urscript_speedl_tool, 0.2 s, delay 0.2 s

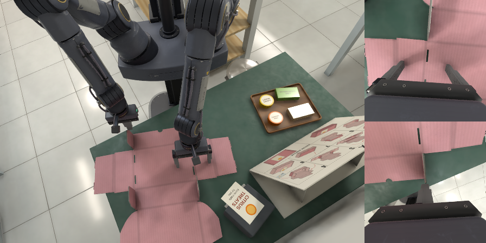R -283 835 444, 0 100 0, -99 0 -12, 0. L -30 870 300, 3 98 -22, -99 0 -13, 109. Base. Camera 886, -7 87 48, 100 8 0

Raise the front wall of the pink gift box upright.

speedl(in_tool([0.059, -0.002, -0.050, 0.00, 0.00, 0.00]), a=5) # right
rq_move(255) # right
speedl(in_tool([0.000, 0.000, 0.000, 0.00, 0.00, 0.00]), a=5) # left
rq_move(0) # left
set_base([0.000, 0.000, 0.00])
